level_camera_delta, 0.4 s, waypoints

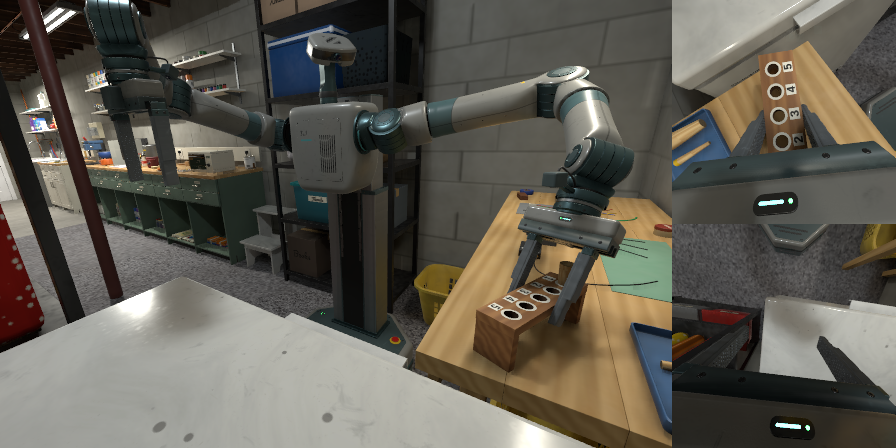R -361 73 589, 0 100 0, 82 0 -57, 128. L 314 299 439, -43 87 -25, -51 0 86, 60. Camera 325, -1 30 95, 100 5 0

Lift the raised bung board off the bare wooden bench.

R509507496501507493500 L489448498500493500490
